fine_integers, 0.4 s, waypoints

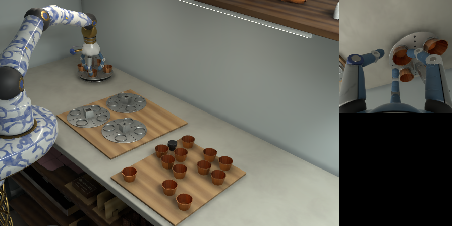R 622 312 76, 7 7 -100, 72 69 10, 57, tips 0 -36 146, 32 18 146, -32 18 146. Base. Camera -443 -1236 917, 63 59 -50, 70 -71 4
62224,31239,7591,12252,28556,1474,5703,0,-3638,14628,3165,1837,14622,-3179,1805,14641,0,0,0

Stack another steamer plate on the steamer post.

53147,19716,8227,9075,29294,3955,5671,0,-3646,14625,3184,1825,14618,-3138,1801,14633,-1,-12,0
